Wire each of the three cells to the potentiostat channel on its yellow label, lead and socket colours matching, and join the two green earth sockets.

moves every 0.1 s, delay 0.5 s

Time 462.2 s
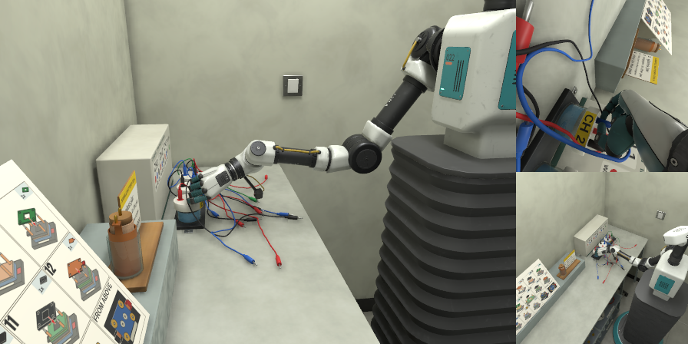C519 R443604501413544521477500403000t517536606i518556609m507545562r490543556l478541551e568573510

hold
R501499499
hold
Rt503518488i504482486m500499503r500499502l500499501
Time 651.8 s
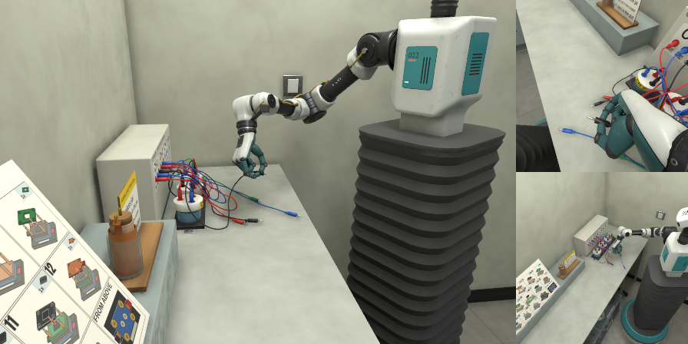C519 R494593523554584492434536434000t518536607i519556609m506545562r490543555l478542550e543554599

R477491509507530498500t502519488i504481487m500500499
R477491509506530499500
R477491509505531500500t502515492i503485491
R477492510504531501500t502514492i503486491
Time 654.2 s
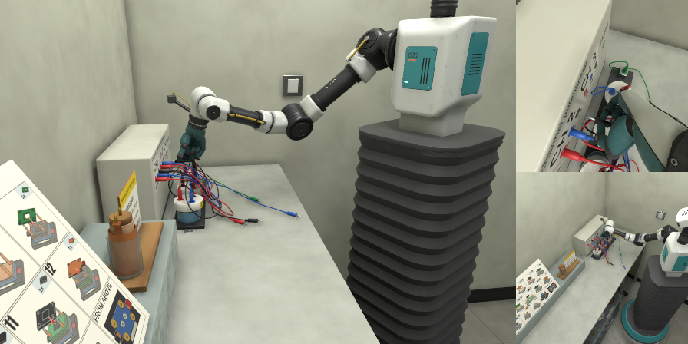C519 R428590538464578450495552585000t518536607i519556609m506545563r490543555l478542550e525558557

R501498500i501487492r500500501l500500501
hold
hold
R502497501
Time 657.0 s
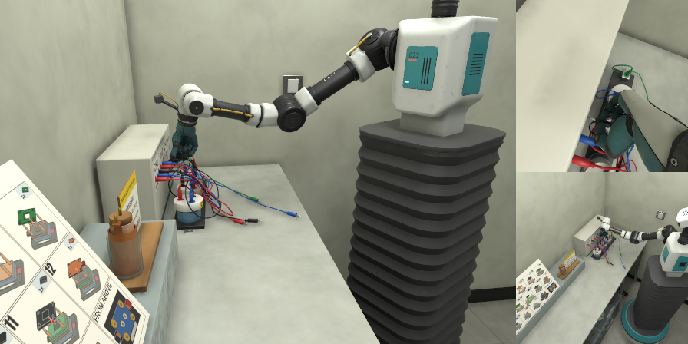C519 R424589539472582450499552586000t517536607i518556609m506545563r490544556l478542551e518550550

R501498499
R502499499
R501500499
R501500499
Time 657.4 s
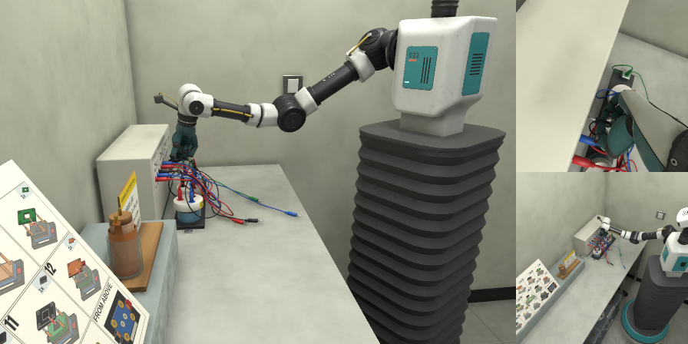C519 R424589539472582450499552586000t517536606i518556609m506545563r490544556l478542551e518550550

R500500499
R500500499
R499499499
R498498499
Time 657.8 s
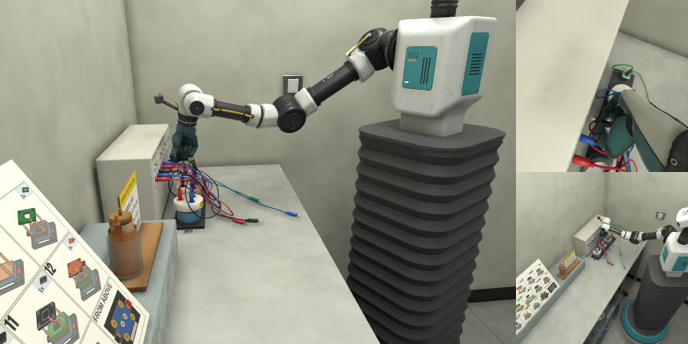C519 R424589538472582450499552585000t518536607i518556609m506545563r490544556l478542551e518551551

hold
hold
hold
R500498499
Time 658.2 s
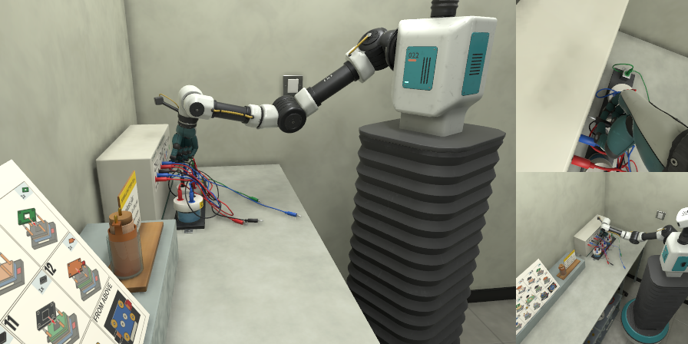C519 R424590538472582450499552586000t518536606i518556609m506545563r490544556l478542551e518551550

R502497500
R502496500
R501495500
R501494499t503522485i505479484
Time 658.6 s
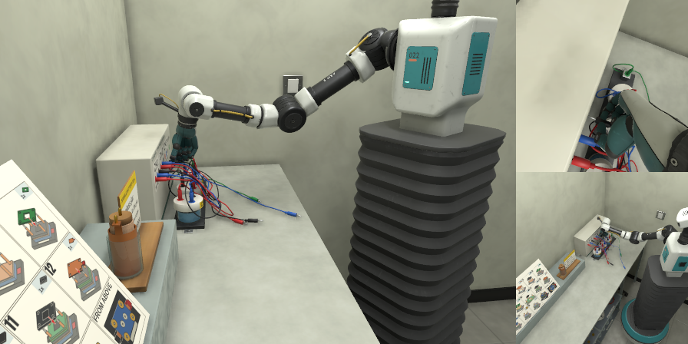C519 R424590538472582450499552586000t517536606i518556609m506545563r490544556l478542551e518551550

R501493499t504524483i506477482
R500494500
R500495500
R499495500
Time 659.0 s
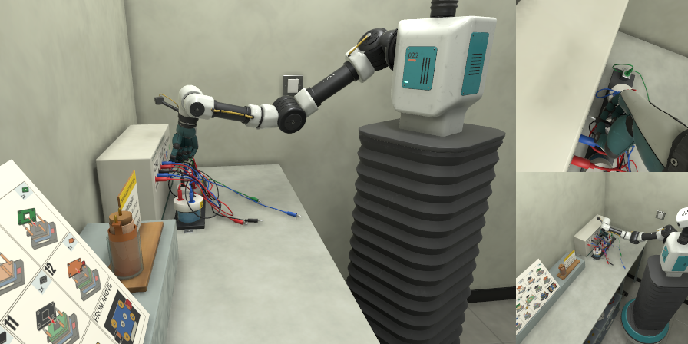C519 R424590538472582450499552586000t518536606i518556609m506545563r490544556l478542551e518551551

R498496500
hold
hold
hold
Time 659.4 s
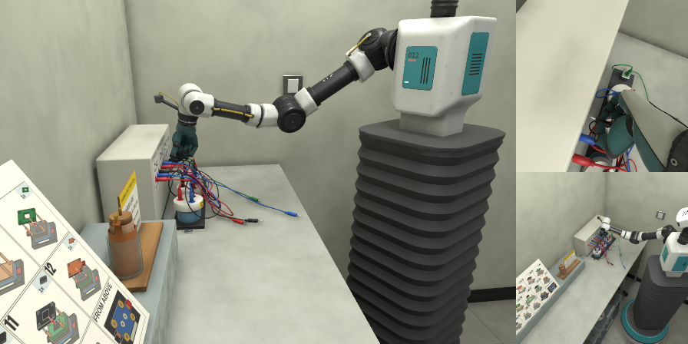C519 R424589538472582450499552585000t518536606i518556609m506545563r490544556l478542551e518551551

hold
R500497499
R502497499
R502498500
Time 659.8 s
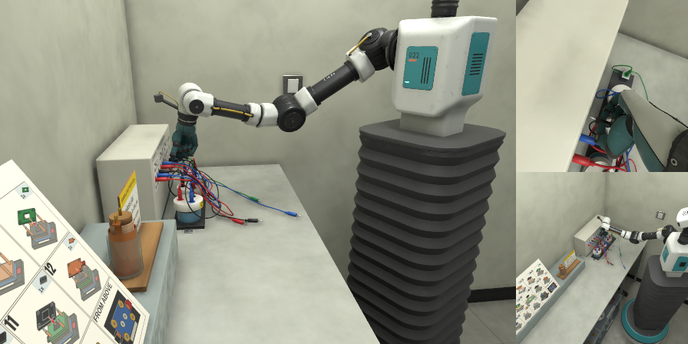C519 R424588539473582450499552585000t518536606i518556609m506545563r490544556l478542551e518550550

R501500500
R501500499
R500500499
R499500499
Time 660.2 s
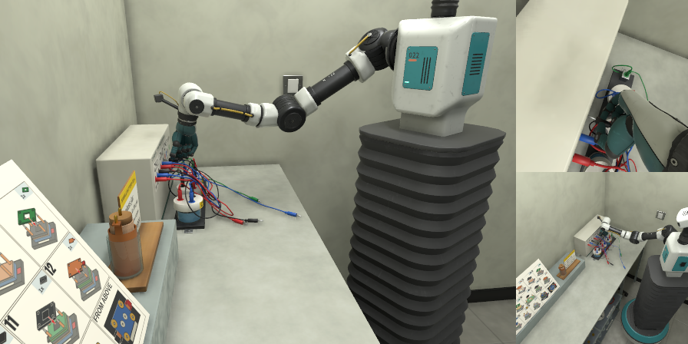C519 R424588538472582450499552585000t518536606i518556609m506545563r490544556l478542551e518551551

R498499499
hold
hold
R502499499
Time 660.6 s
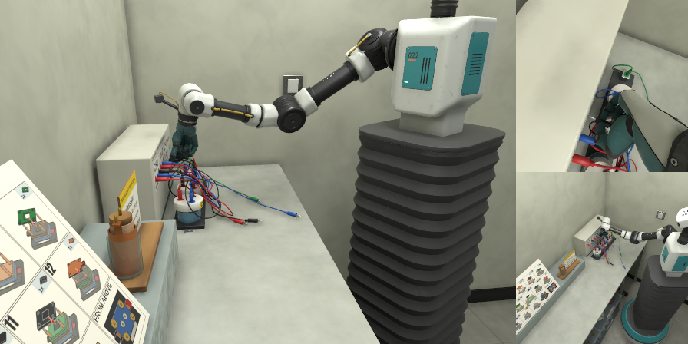C519 R424589538472582450499552585000t518536606i518556609m506545563r490544556l478542551e518551551

R506499499
R508499500
R509497500500500501500t503521486i505480485
R509497500t502517490i504483489m500500498r500500498l500500499
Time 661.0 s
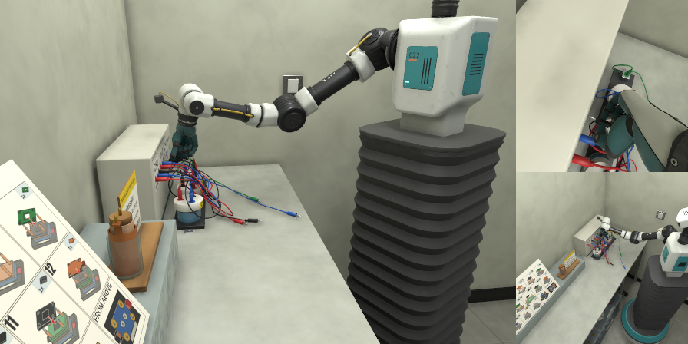C519 R424589538472582450499552586000t518536606i518556609m506545563r490544556l478542551e518550550

R507498499500500501500t502512493i503487492
R505498499500500501500i503488492m500500499r500500499
R503498499500501501500m500500501l500500501
hold
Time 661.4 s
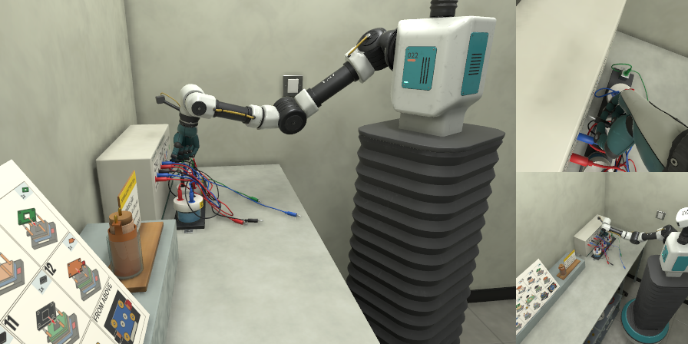C519 R426589538472582450499552585000t519536606i519556609m506545563r490544556l478542551e519552552

hold
hold
hold
hold
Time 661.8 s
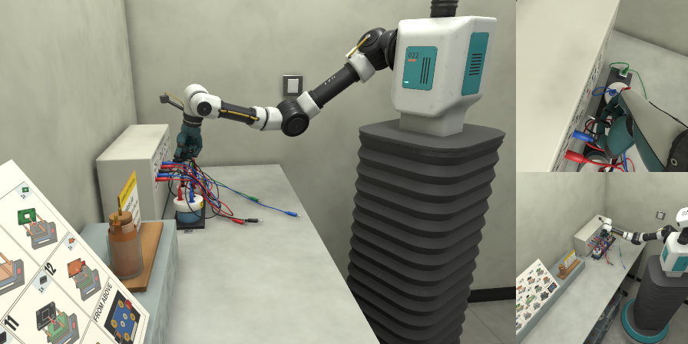C519 R428589538470581450498552585000t519536607i518556609m506545561r490544554l478542550e521555554

R501497500500497501500
R500497500500494501500
R499497501500492501500
R498497500500493501500
R498497500500495501500
R498497500500496501500
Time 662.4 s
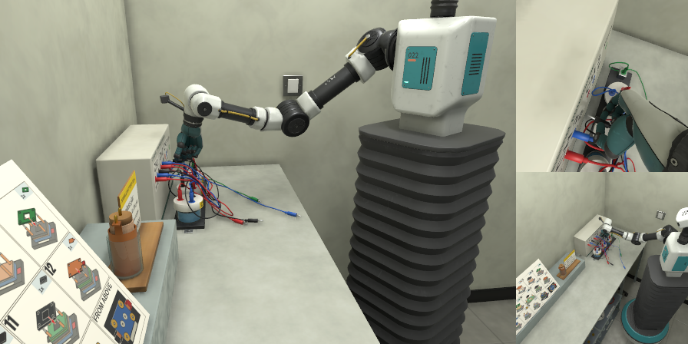C519 R428589538470581450498552585000t519536606i518556609m506545562r490544555l478542550e522555554

R498497500
R497497499t501512493r500500501
R496498498
R497498498
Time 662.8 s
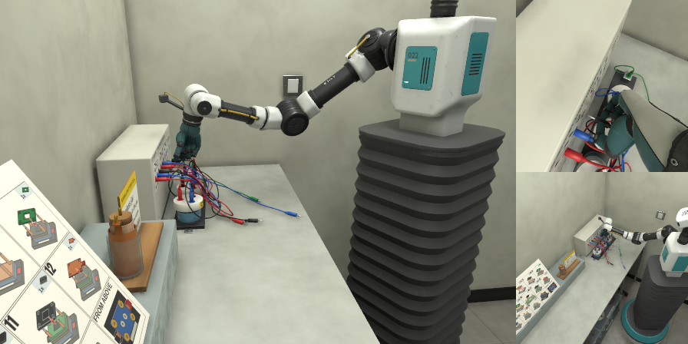C519 R427589538474581447489552585000t519536606i518556609m506545562r490544555l478542550e521554555

R499498499
hold
hold
hold
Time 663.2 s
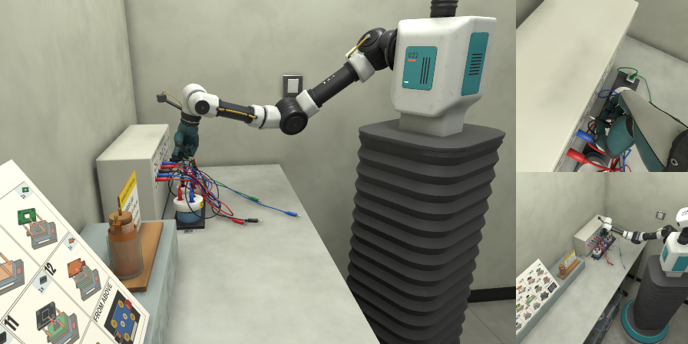C519 R425588538475581447486552584000t519536606i519556608m506545562r490544555l478542551e520553555

R500498500
R498498500
R496497499
R496498499
R496498498t501516492i503484490m500500501l501500500
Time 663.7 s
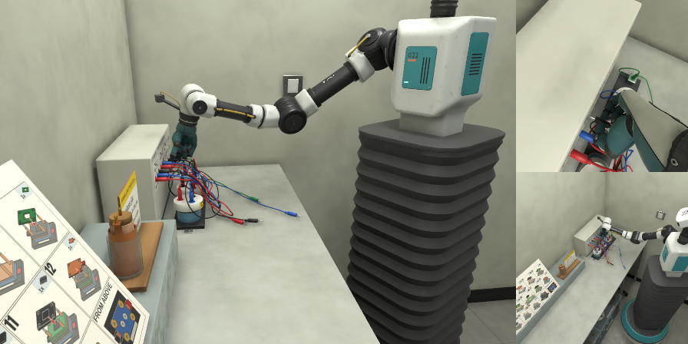C519 R424588538475581447486552585000t519536606i519556608m506545562r490544556l478542551e519552553

R496498498t501513493i503487492
R496497498
R496496498t502516491i503484489
R496496497t503518489i504482487
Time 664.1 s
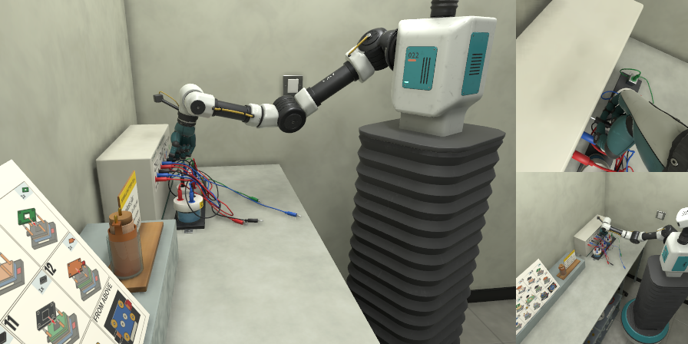C519 R422588538475581447486552585000t518536606i519556608m506545562r490544556l478542551e518551552

R495496497t503520487i505480485
R495496496t503523485i505478483
R495496496t504525483i506477481
R494495496t504524484
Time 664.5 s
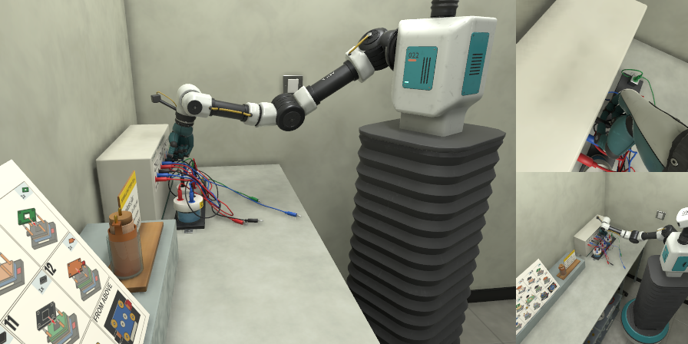C519 R421588538475581447487552585000t517536606i518556609m506545563r490544556l478542551e517549550

R493495495i506476481
R491495495
R490495494
R490495494
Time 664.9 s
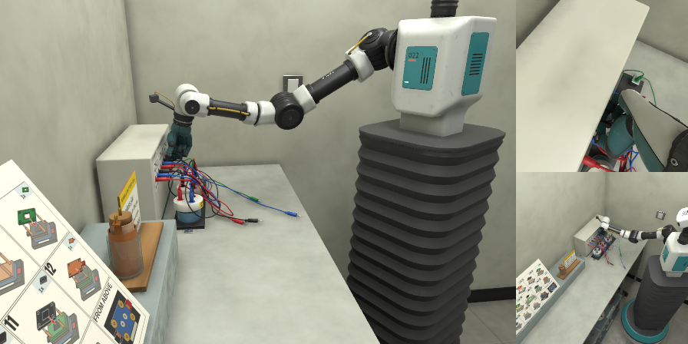C519 R420588537476581447487552585000t517536606i518556609m506545563r490544556l478542551e516547548

R499500498500500500500
hold
hold
hold
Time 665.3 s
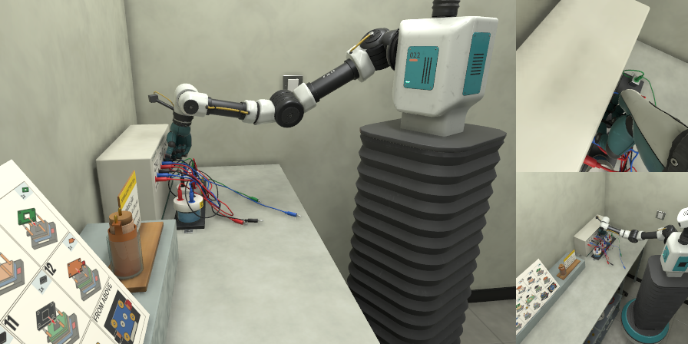C519 R420588537476581447488552585000t516537606i518556609m506545563r490544556l478542551e515546547

hold
hold
R500499498t504517490i504483489
R501499499t501504498i501495498
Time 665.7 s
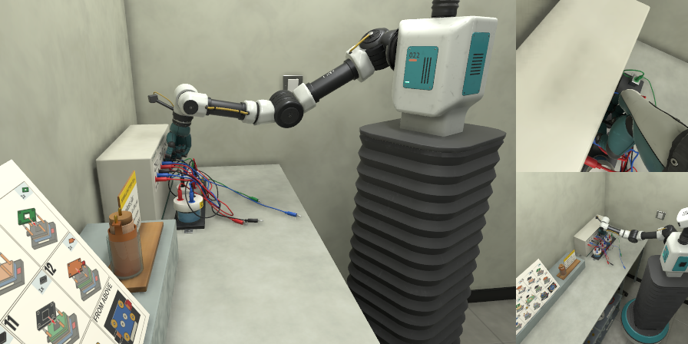C519 R420589537476581447488552585000t515537606i518556609m506545563r490544556l478542551e515546547

Rt500498500i500501500
R501498499t500497500i500503500
R503495500t500495500i499508499m500500501r500499501l500499501
R506489503t501493501i499507499m500499505r500498503l500498503
R512476510t502497500m500498507r500496505l500499503
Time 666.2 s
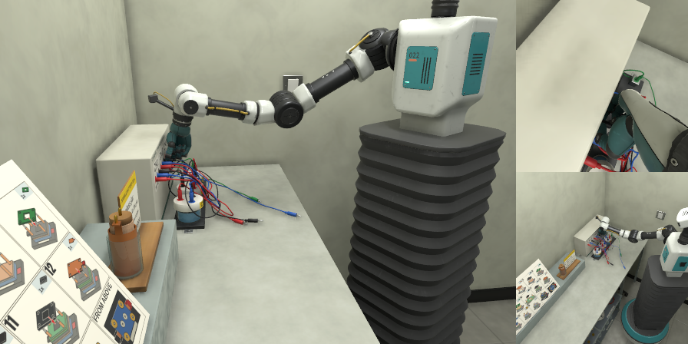C519 R420588537476581447488552585000t516536606i518556609m506545563r490544556l478542551e516547548

R517464516500498499500t502502500i500499500m500498508r500498506l501498505
R520463514500488497500m500500506r500499504l501499504
R521467508500477495500m500500504r500499503l500500503
R520476501500471494500r500500502l500500502
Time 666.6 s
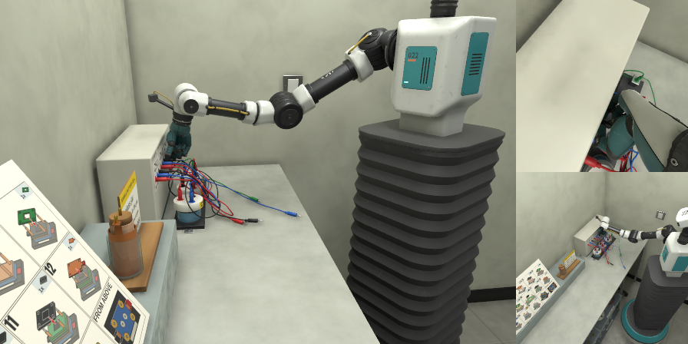C519 R420587538476581447488552585008t515530606i518563608m506545564r490542557l478541552e516548549

R519484495500469495500r500500502l500500502
R519490490499469497500r500500502l501499502
R519494488498468498500r500500502
R519497487497469499500
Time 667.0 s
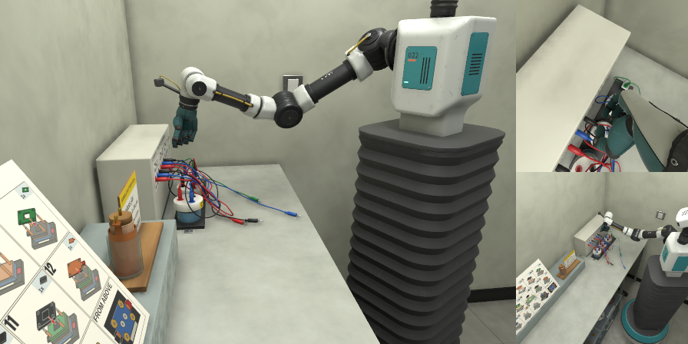C519 R427575542484582445480552583006t517532606i518563608m506543572r490540563l479539557e517548558

R519499486496469500500
R519502484496469501500
R519504484495469502500
R519506482495469503500
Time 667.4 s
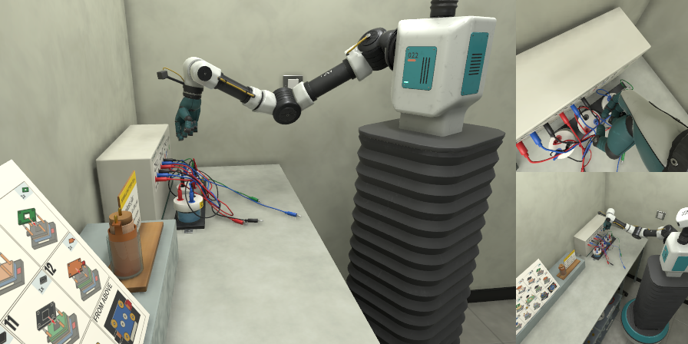C519 R435570540513582444449554567005t517533606i518562608m506543574r490540565l479539559e517546564

R520507483494470503500
R520509481493471504500
R520511481492471505500
R521513481491471506500
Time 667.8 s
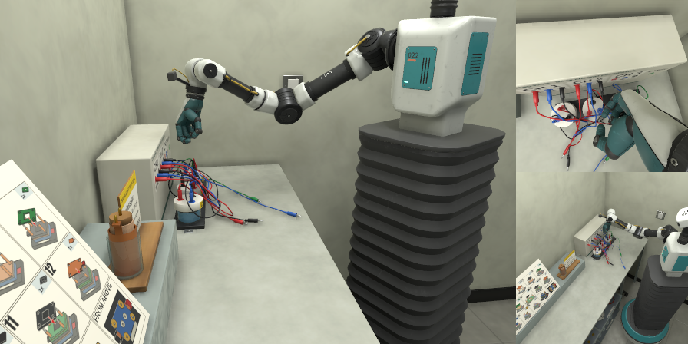C519 R444571533540579453423557531005t517532606i518562608m506543574r490540566l479539559e519548568

R521516480491471506500
R522519479490471508500
R522521479488473509500
R522524479487474510500
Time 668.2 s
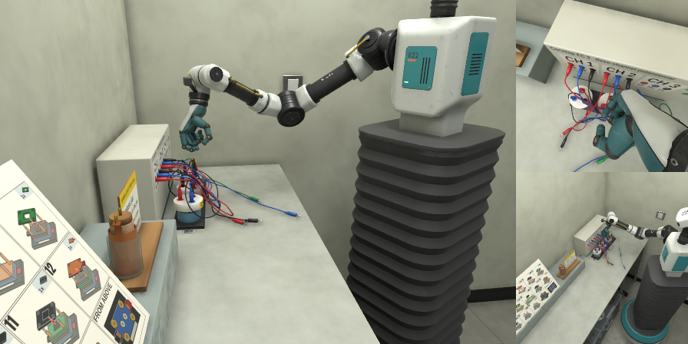C519 R452574527552578464416554495005t517532606i518562608m506543574r490540566l479539559e520550570

R523529478486475511500
R523536479485478513500
R522543480485481515500
R517550485487487514500
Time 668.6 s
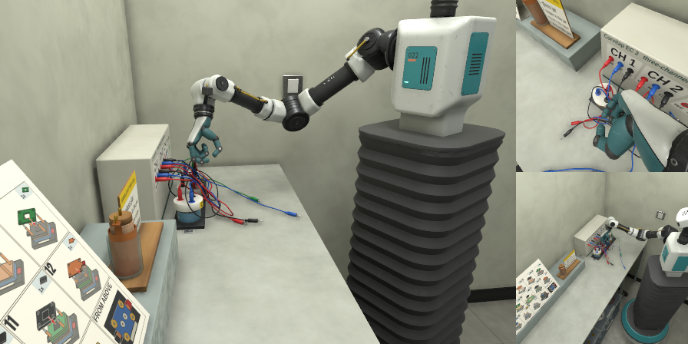C519 R461584518556580477423539449005t517532606i518562608m506543574r490540566l479539559e526555571

R510549491491494512500
R505537497496498507500
R502521499
R501508500
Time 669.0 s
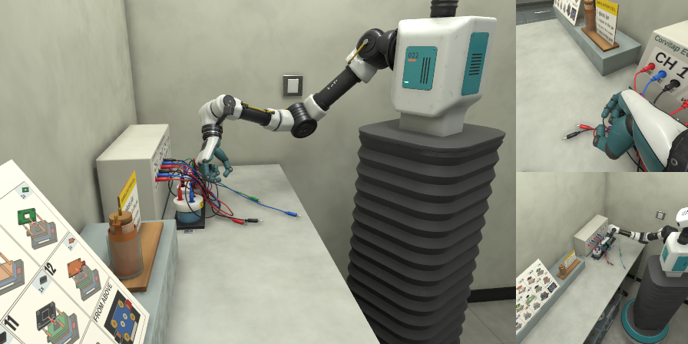C519 R469597511550584478438517423005t517532606i518562608m506543574r490540566l479539559e531560572

R501501499500500500500
hold
hold
hold
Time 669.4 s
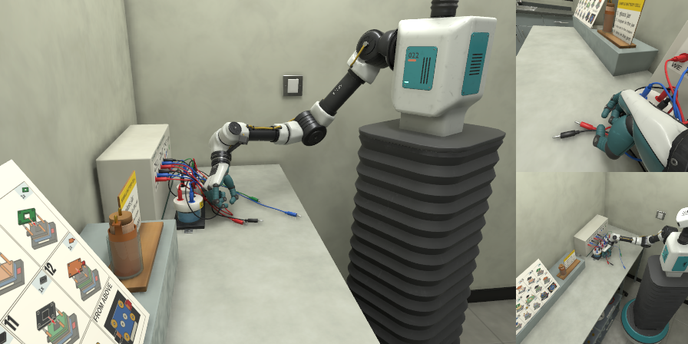C519 R472615507540588473444500417005t517532606i518562608m506543574r490540566l479539559e539567570

hold
hold
R501499499
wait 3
R507504495500501500500
R514509490499503500500
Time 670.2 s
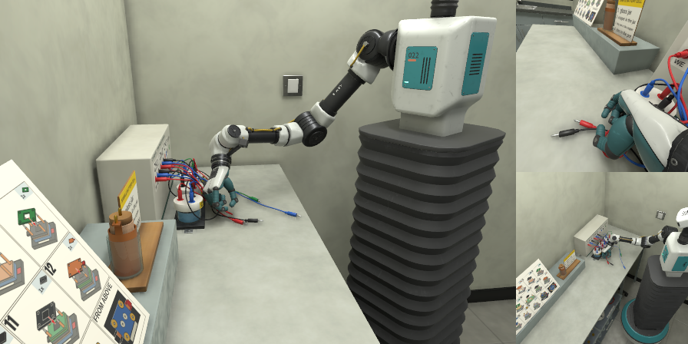C519 R472616507540588473444500417005t517532606i518562608m506543574r490540566l479539559e539567570

R517511488499504500500
R516510489500504501500
R512512491
R509513493500501500500
R505510496
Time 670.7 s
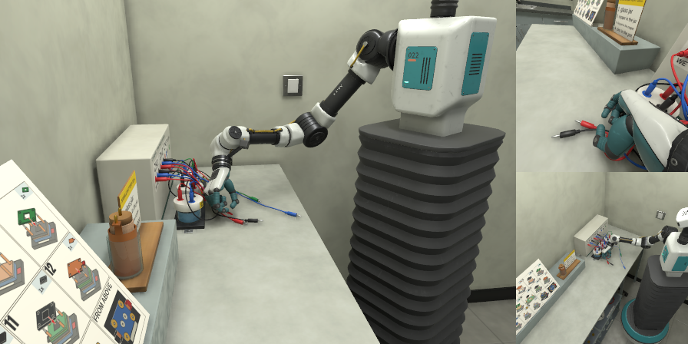C519 R473618506540587473444500417005t517532606i518562608m506543574r490540566l479539559e539568569

R503508499
hold
R501501500
R501501499t500504501i501495500
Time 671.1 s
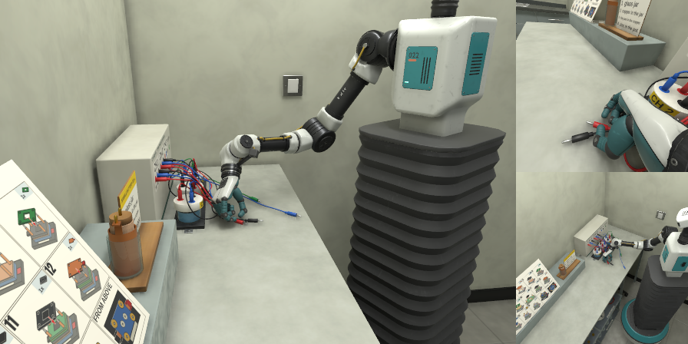C519 R479623501538588471440500420005t517532606i518562608m506543574r490540566l479539559e546572568

hold
Ri500495500
Rt499498500i500499499
Rt500507496i502491494m500500499r500501499l500500499
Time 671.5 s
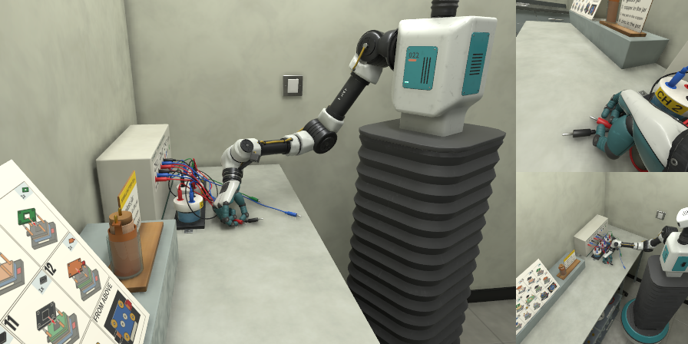C519 R479626501538587471440499420005t518533605i518562608m506543574r490540566l479539559e547573567

Rt501516490i504483488m500500497r500500497l500500497
Rt502523486i505478484m500500497
Rm500500497r500500497l501500497
Ri505479485m500500497r500500497l501501497
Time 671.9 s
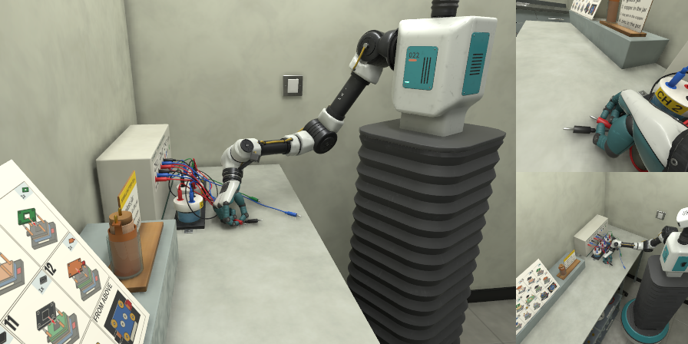C519 R479626501538588471440500420001t519535606i518558609m506543574r490540566l479539559e547573567

Rt502523486m500500497
Rt502523485i505478484m500500497r500500497l500500498
Rm500500497r500500497l500500498
hold
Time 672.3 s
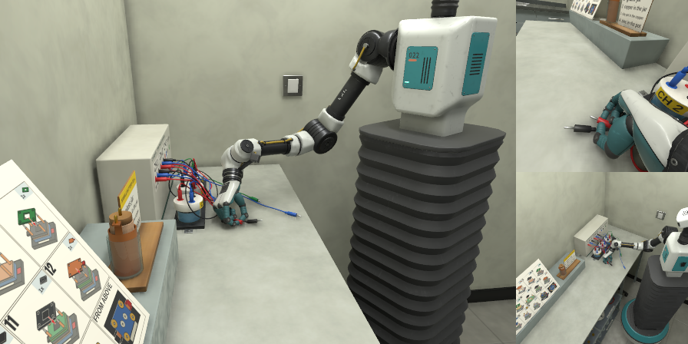C519 R480626501538587471440500420000t519536605i519556607m506543570r491540563l479539556e547573567

Rm500500497r499501498l500501498
hold
hold
Ri505477483m500501499r500501499l500501499
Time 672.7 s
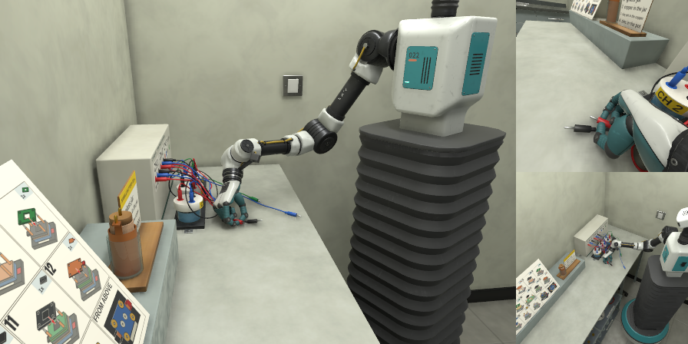C519 R480626501538587471440500420000t519536605i519556608m507543567r491540560l479540554e547573567

hold
hold
Rm500501500r500502499
hold
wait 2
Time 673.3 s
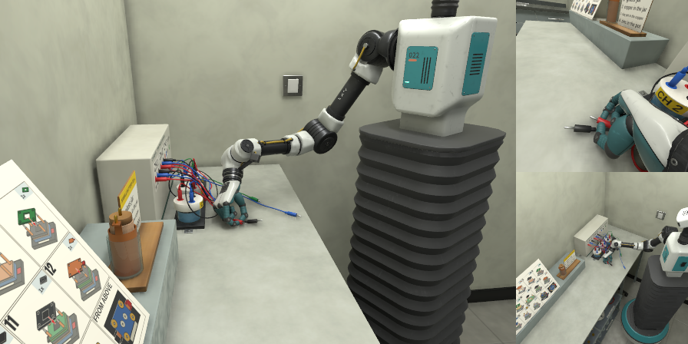C519 R480626501538588471440500420000t519536606i519556608m507544563r490541557l479541552e547573567

hold
hold
hold
hold
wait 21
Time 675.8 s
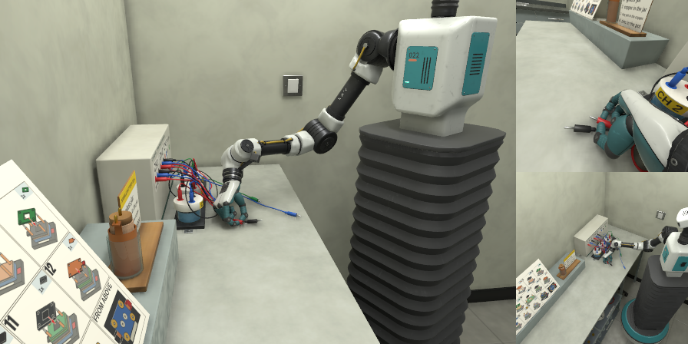C519 R480626501538588471440500420000t519536606i519556608m507545563r490543556l478541551e547573567

hold
hold
hold
hold
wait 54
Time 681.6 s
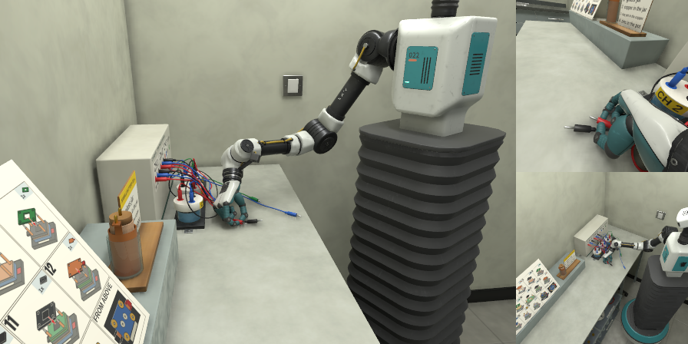C519 R480626501538588471440500420000t519536606i519556608m507545563r490543556l478541551e547573567

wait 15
R501494500
R501485500
R500467499t503523485i505478484l500501500
R500452500501501499500t503519489i504482488m500500499r499501499l500501499
R497445506506505494500t502515492i503485491m500501498r499501498
R494448512512510488500t502516491i503485490m500500499r500501499
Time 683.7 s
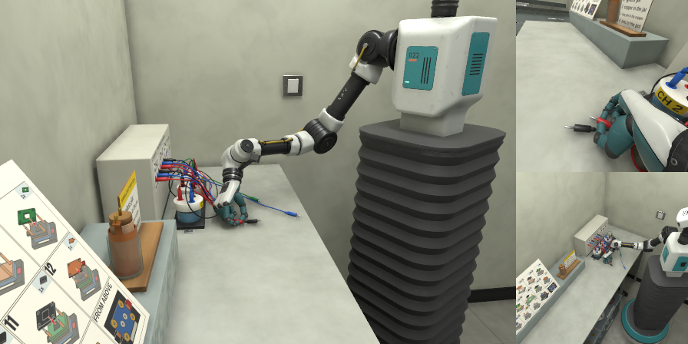C519 R480626501538587471440500420000t518536606i519556608m507545563r490543556l478541551e547573567

R490457518515516486500t502518489i504482488
R487469521517520486500t503520487i505480486r500500501l500500501
R486476524517523488500t503522485i504479484m500500501
R486479524516525490500t504525483i506477482
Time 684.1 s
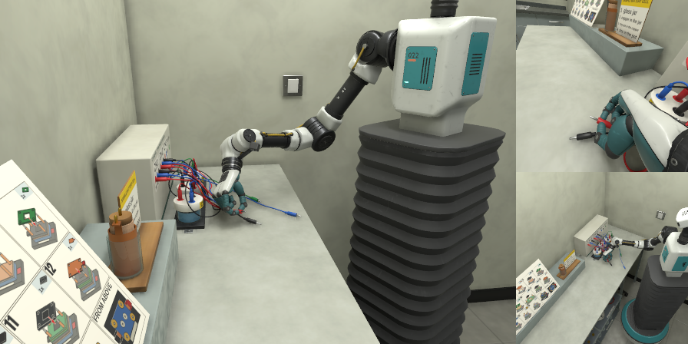C519 R479611501539587471439501421000t518536606i519556608m507545562r490543555l478542550e544570573

R486483525514526492500t503523484i505478483
R486484524513527493500
R486486524512528495500
R486487523512528496500t503519488i504481487m500500499r500500499
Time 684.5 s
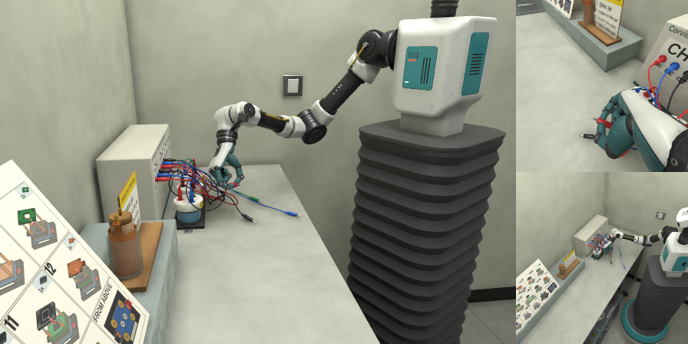C519 R476597508549585478427526437000t518536606i519556608m507545562r490544555l478542550e538566574

R486489523511529497500t502515491i503485490l500500499
R486489522509529498500t502513493i503487492
R486489522508530500500l501500500
R486491522508530501500t502512493i503488492
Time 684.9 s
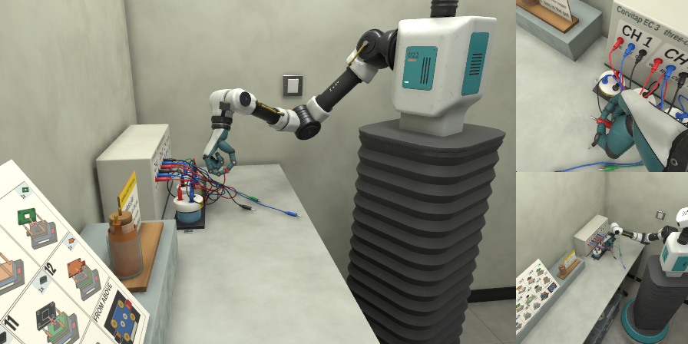C519 R470590519551583477415546475000t517536606i519556608m507545563r490544556l478542551e534562574

R487492522507530502500m500500501
R486492521506530503500
R486492521506530504500
R485493520505530505500t502514493i503487492r500500501
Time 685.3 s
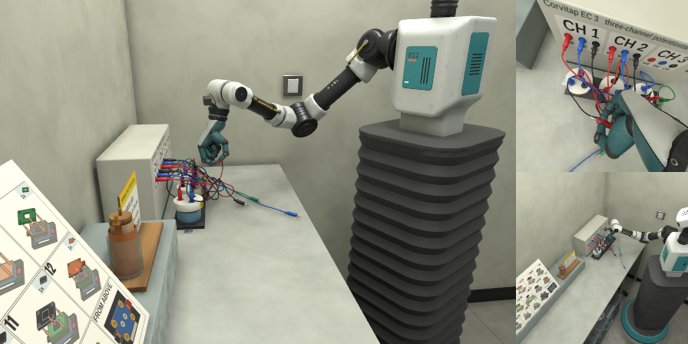C519 R463585528544584469416551519000t517536606i518556608m507545562r490543555l477542550e531560574

R484495519503530507500t501513494i502488493
R483497518502529508500t501514493i503487492
R482499516501529510500t502516491i503485490
R479501514500528512500t503519488i501483488
